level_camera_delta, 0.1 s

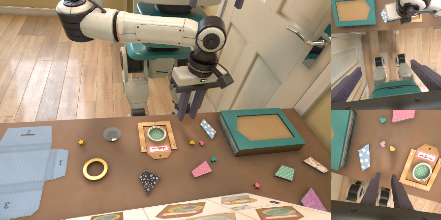R 125 464 439, 0 100 0, -94 0 -34, 29. L 167 198 617, 0 100 0, -96 0 -27, 128. Camera 509, 9 71 69, 99 -13 0

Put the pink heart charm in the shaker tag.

R505500495500525500496
